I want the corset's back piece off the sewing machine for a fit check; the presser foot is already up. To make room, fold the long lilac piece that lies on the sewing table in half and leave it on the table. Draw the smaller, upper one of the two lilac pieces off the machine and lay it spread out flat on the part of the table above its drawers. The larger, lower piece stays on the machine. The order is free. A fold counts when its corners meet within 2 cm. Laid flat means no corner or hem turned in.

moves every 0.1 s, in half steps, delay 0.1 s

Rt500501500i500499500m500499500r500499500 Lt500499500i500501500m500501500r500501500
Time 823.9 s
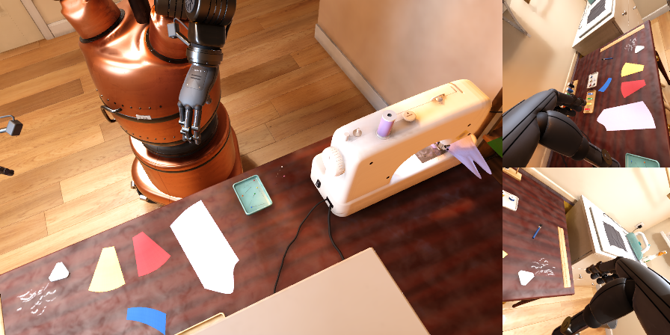C558 R361658339500600501466501406081t513490603i518589604m503590605r489590602e349577429 L465643371500600500534500594081t513510603i518411604m503411605r489410602e476555457

R505502503500498500500t500512501i500488501m500488500r500488500 L509500504500498500500t500489501i500512501m500512500r500512500
R513506504500496500500t500511501i500486501 L523504513500494500500i500514501
R522512504500494500500t500514501i500487501m500488500r500489500 L544508523500488500500t500486500i500513500m500512500r500512500
R529516505500492500500t500512500i500489500m500488500r500489500 L564510533500484500500t500488500i500511500m500512500r500512500
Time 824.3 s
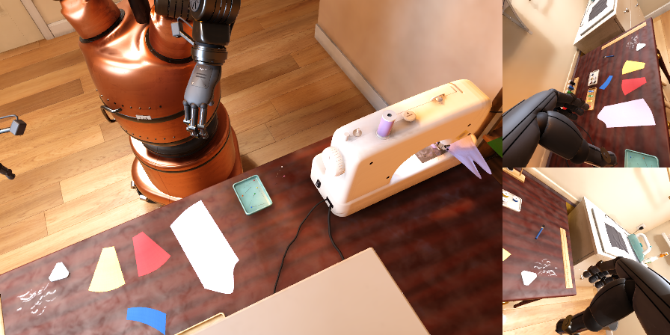C558 R363659340500600501468501405065t513500604i518577605m503579605r489579602e350577429 L469643373500600500531500595066t513501604i518423605m503421605r489421602e476555459

R540524508500488500500t500512500i500489500m500488500r500488500 L578512540500480500500t500495500i500503500m500502500r500507500
R555530511500482500500t500504500i500499500m500499500r500494500 L587514546500478500500t501480498i500512499m500507499r500507500
R563534512500480500500t501519497i500491499m500495499r500494500 L591514546501476498500t500494500i500503500m500502500
R567536512500480500500t500505499i500496499m500498499r500497500 L591514546501476498500t501480497i500511499m500508499
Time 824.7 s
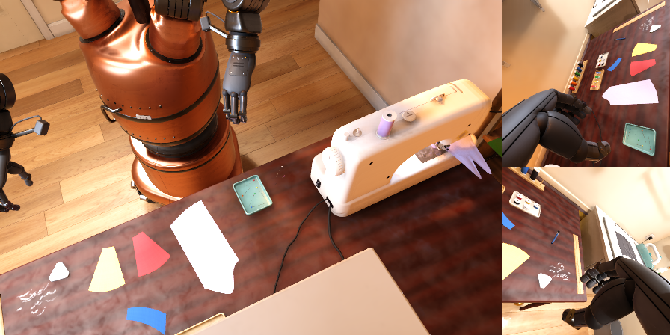C558 R373665342500600501478501402046t513511605i518568606m503570605r490568602e353578428 L486646382499600500515500599041t513485604i518434605m503429605r490430602e477556465

R567538512499480502500t501520496i500486498m500491499 L593514547501476498500t499506500i500498500m500503500
R567538512499480502500t500494501i500502500m500497500 L593514547500476500500i500497500
R567536512500480500500m500499501 L591516546500476500500t499510501
R565536513498480499500 L591514546501476498500
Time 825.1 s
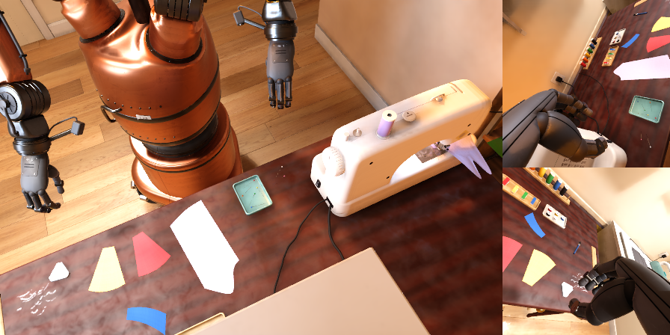C558 R388674345499600501493501400027t513522603i518560605m503563605r490565602e360580424 L507650392499600500497500600040t512486604i518434605m503433605r490432602e479557470

R565538513498480499500 L588514547501476498500
R566538514500480500500 L590514548501476498500
R567536512500480500500e527524482 L591514546501476498500
R567536512500480500500 L592516544501476498500
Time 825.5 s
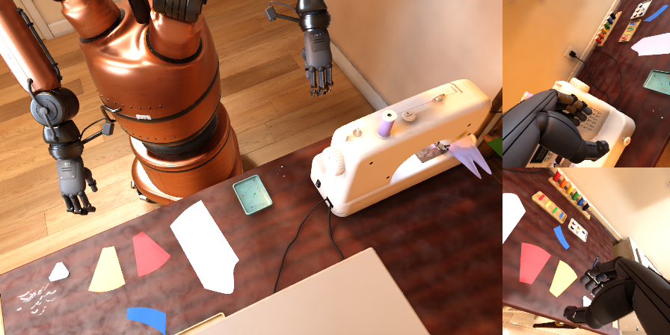C558 R402682347499600500509500400038t513514604i518565605m503565605r490565602e368583421 L527653402500600500479500598042t512488604i518433605m503433605r490432602e483559472

R565536512500480500500 L588522542500478500500
R565536512500480500500 L589528541500480500500
R567536512500480500500 L590534539499480497500
R567538512498480499500 L588538538499482497500
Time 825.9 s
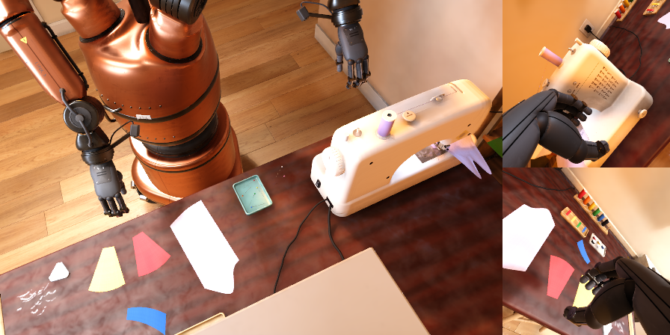C558 R417690350498600500524501403038t513514604i518565605m503565606r490565602e375589418 L546659411499600500463500593042t512488604i518433605m503433605r490432602e491564472

R565538513498480499500 L586540537501482498500
R565536513500480500500 L587540535501482498500
R565536512500480500500 L587540535500482500500
R567536512500480500500 L587540535500482500500
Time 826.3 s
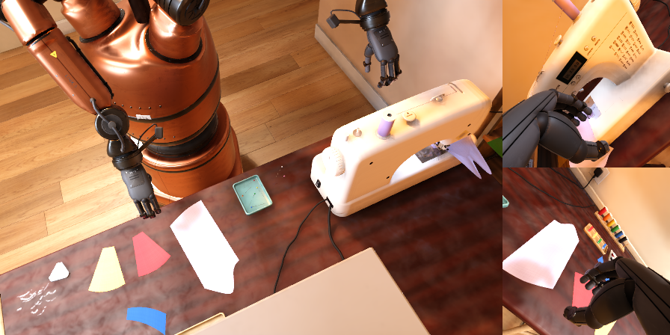C558 R431699353498600499539500408038t513514604i518565605m503565606r490565602e382597414 L566668419500600500451500587042t512488604i518433605m503433605r490432602e503573474

R561534512500482500500 L586540533501482498500
R553530510500484500500 L587540531501482498500
R539522507500488500500e527524500 L588540520500486500500
R524514505498492499500e519514502 L586542506
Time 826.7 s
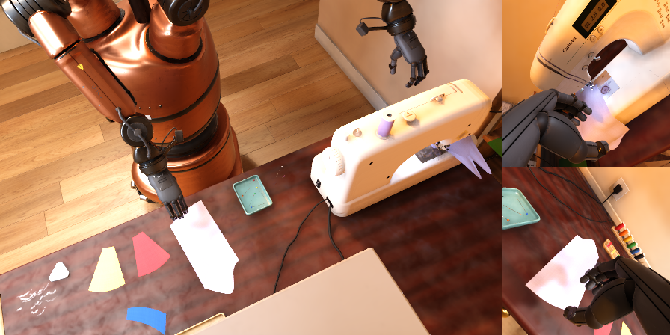C558 R444706355498600499551501414038t513514604i518565605m503565606r490565602e390605413 L585677426499600500440500580042t512488604i518433605m503433605r490432602e514585473

R516508503498496499500e514508502 L572538499501502498500
R514506502500496500500e511508501 L553528497e530564497
R508504502e504506500 L530514497
L512504499
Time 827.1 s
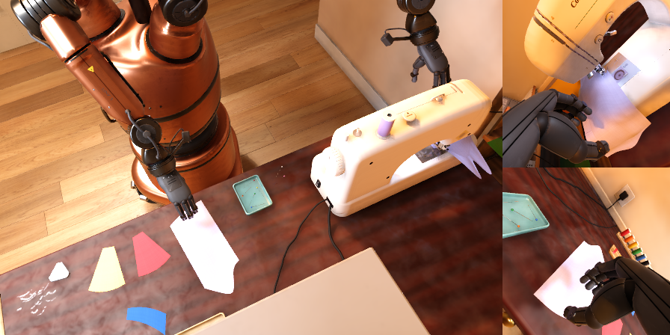C558 R448708356498600499554500416038t513514604i518565605m503565606r490565602e393607414 L599685426499600500440499580042t512488604i518433605m503433605r490432602e523601470

R500500500
hold
hold
hold
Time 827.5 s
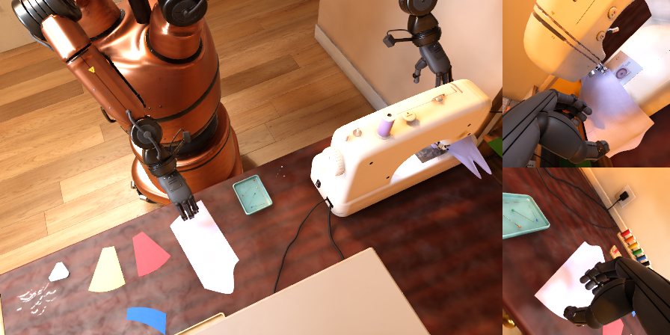C558 R448708356498600499554500416038t513514604i518565605m503565606r490565602e394608414 L600685426500600500440499580042t512488604i518433605m503433605r490432602e524603470

hold
L500496500
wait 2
R498502499
R497518488
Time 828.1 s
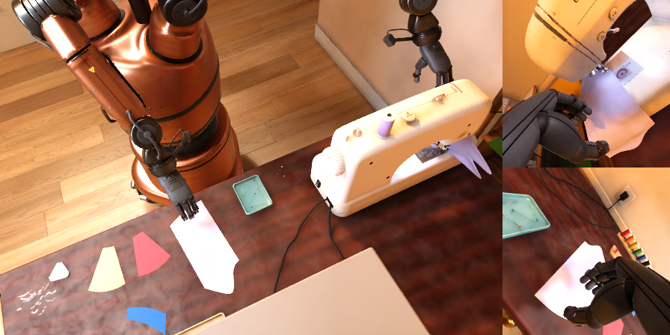C558 R448708356498600499554500416038t513514604i518565605m503565606r490565602e394608414 L600685426500600500440500580042t512488604i518433605m503433605r490432602e524603470

R496534476
R496538476
R498536481
R497534488
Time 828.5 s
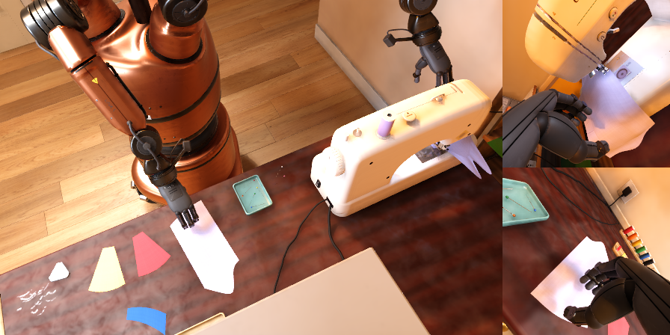C558 R447714352498600499554500416038t513514604i518565605m503565606r490565602e395614412 L600685426500600500440500580042t512488604i518433605m503433605r490432602e524603470

R500528496
R500516500
Rt500501500
hold
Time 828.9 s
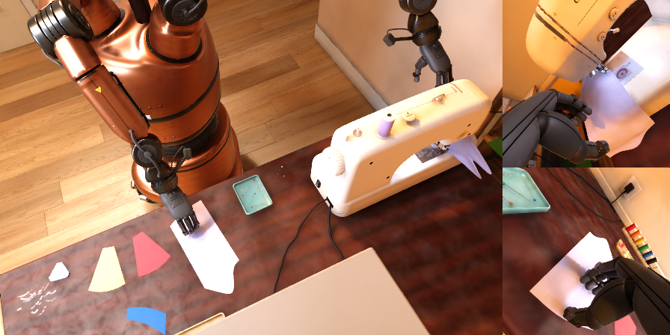C558 R447718351498600498554500416039t513514604i518565605m503565605r490565602e396619412 L600685426500600500440500580042t512488604i518433605m503433605r490432602e524603470

hold
R500510500t500505500i500496500m500495500r500495500 L500500500
R500506500
R500504500i500496500m500495500r500495500
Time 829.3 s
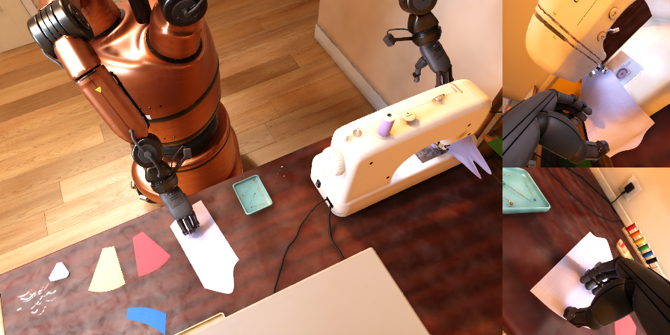C558 R447718351498600499554500416038t513514604i518564605m503564605r490565602e396618412 L600685426500600500440500580042t512488604i518433605m503433605r490432602e524603470

Rt500504500i500496500m500495500r500494500
Rt500504500i500496500m500495500r500495500
Ri500496500m500495500r500494500
Rt500499500i500496500m500495500r500494500
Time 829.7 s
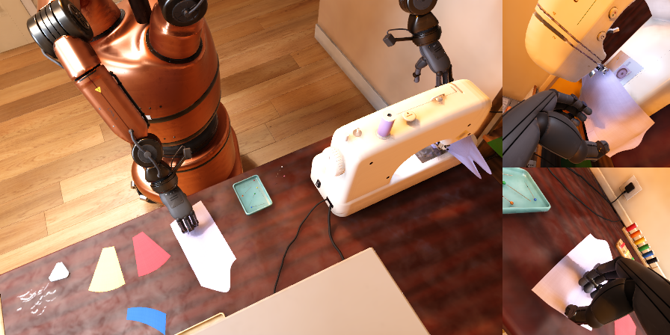C558 R447718351498600499554500416029t513517604i518559605m503558605r490557602e396618412 L600685426500600500440500580042t512488604i518433605m503433605r490432602e524603470

Ri500496500m500495500r500494500
Ri500496500m500495500r500494500
R500504500i500496500m500495500r500495500
Ri500496500m500495500
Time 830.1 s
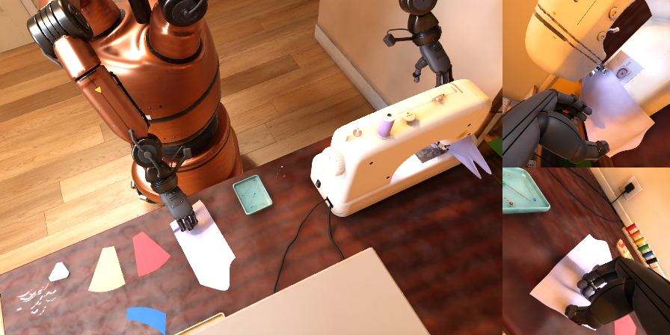C558 R447718351498600499554500416024t512516604i518554605m503552605r490550602e396618412 L600685426500600500440500580042t512488604i518433605m503433605r490432602e524603470

Ri500496500m500496500
Ri500496500
Rt500503500i500501500m500499500r500497500
Rt500508499i500498499m500498499r500496500
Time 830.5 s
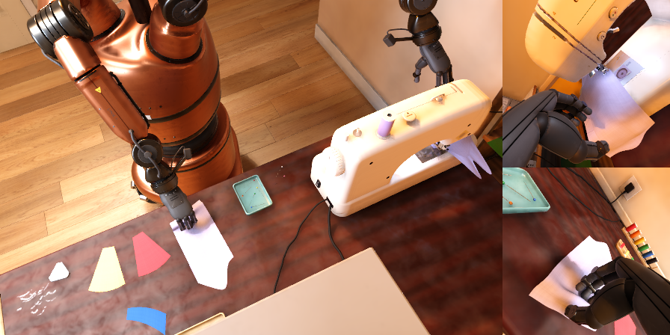C558 R447718351498600498554500416020t513516604i518549605m503547605r490547602e396618412 L600685426500600500440500580042t512488604i518433605m503433605r490432602e524603470

Rt501513498i500496498m500497498
R500504500t501513498i500495499m500497499
Rt501510498i500496499m500497499r500499500
Ri500497500m500497500r500498500
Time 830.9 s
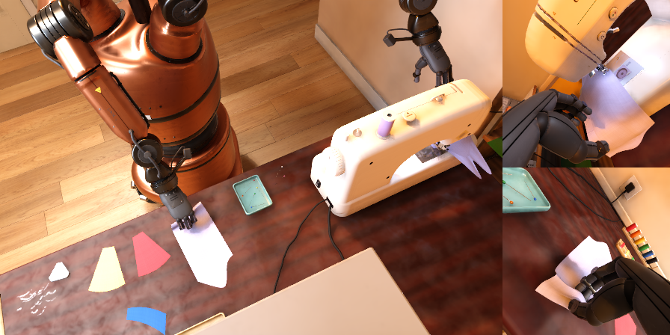C558 R447718351498600499554500416007t513526603i518546604m503545604r490543603e396618412 L600685426500600500440500580042t512488604i518433605m503433605r490432602e524603470

Rt500506499i500496499m500496499r500497500
hold
Rt500506499i500496499m500496499
Rr500498499
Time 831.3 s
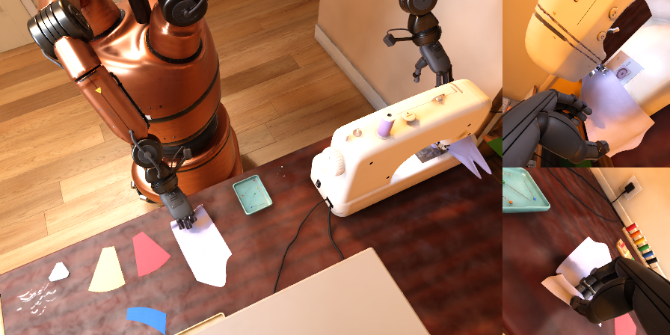C558 R447718350498600498554500416003t513528603i518544604m503544604r489541603e396619412 L600685426500600500440500580042t512488604i518433605m503433605r490432602e524603470

Rt500507498i499496499m501496499
R499492502i499496499m501495499r500498500e504492502
R497474505e504472506
R497458507t500507498
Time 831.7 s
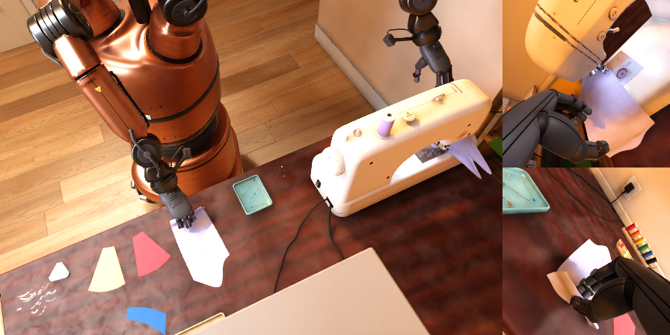C558 R447717351498600499554500416001t514529603i517543604m504543605r489539602e396618412 L600685426500600500440500580042t512488604i518433605m503433605r490432602e524603470

R493452510i500495499m500495498
R487454518t500507499
R483458527t500507498i500495498
R476464537t500508498i499495498m501494498
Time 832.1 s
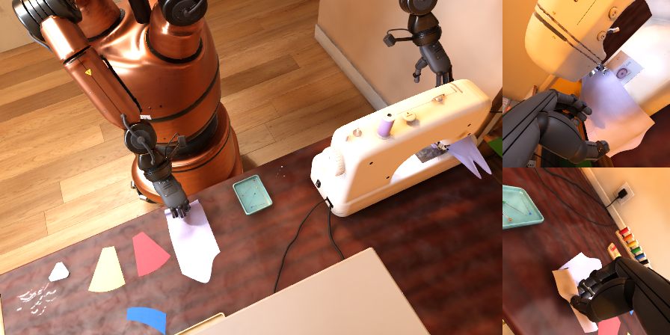C558 R445707354498600499554500416000t514529603i518542605m503542606r489538602e394608413 L600685426500600500440500580042t512488604i518433605m503433605r490432602e524603470

R473470542t500507499
R471474546t500505499i500496499
R471476546t500503499m500495498
R473478542t499502499i500497499
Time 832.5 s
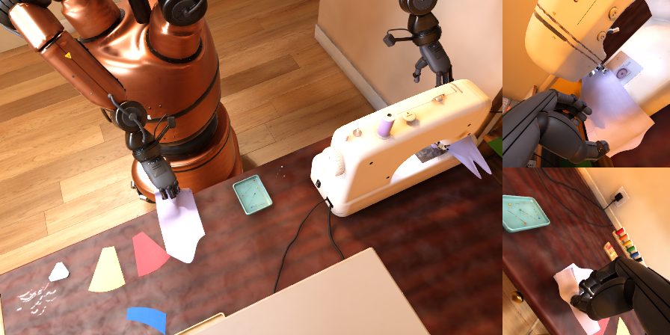C558 R439701363498600499554500416000t514530604i517542605m504540606r489538602e382600413 L600685426500600500440500580042t512488604i518433605m503433605r490432602e524603470

R476482535t499501500
R484488523t499501500i500498500
Rt499501500i500499500m500498499
Rt499500500
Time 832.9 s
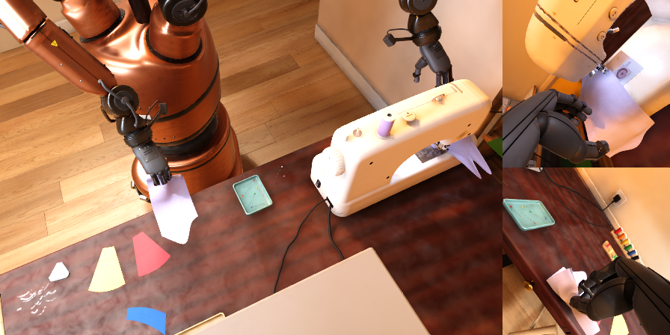C558 R435697370498600499554500416000t513529604i518541605m504539606r489538602e374595414 L600685426500600500440500580042t512488604i518433605m503433605r490432602e524603470

hold
hold
hold
R503512484501502498500e511510496
R507524468501506498500
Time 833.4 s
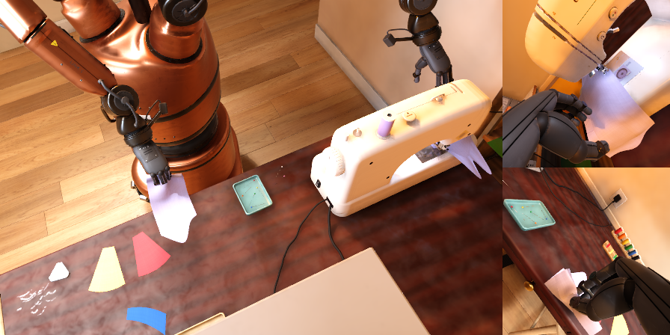C558 R435698370498600499554500416000t513528604i518541605m503539606r489538602e374595414 L600685426500600500440500580042t512488604i518433605m503433605r490432602e524603470

R508530460501508498500
R510532456501508498500
R511532459
R512532461500504500500
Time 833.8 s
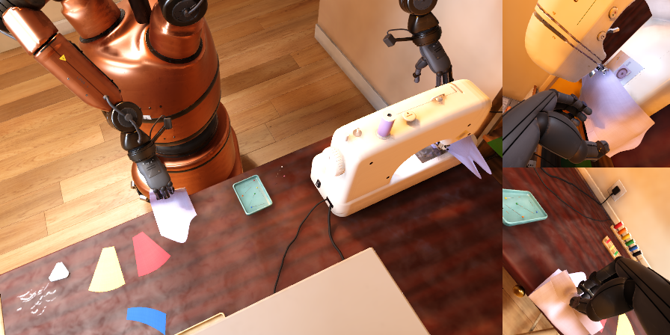C558 R437704361500600500549500413000t513528604i518541605m503539606r489538602e379602412 L600685426500600500440500580042t512488604i518433605m503433605r490432602e524603470

R512530466
R513530468
R511528472e531532500
R511524477e532528502
